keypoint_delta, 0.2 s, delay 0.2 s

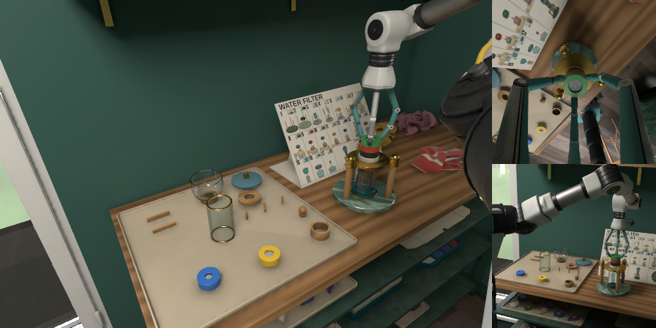R 342 368 821, 0 100 0, 60 0 -80, 50, tips 0 -27 199, 28 17 199, -29 18 199. Base. Camera 575, -3 47 88, 100 6 0

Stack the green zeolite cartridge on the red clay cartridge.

R500502500493499509507499491t500491500i506504500m494504500 B500500500
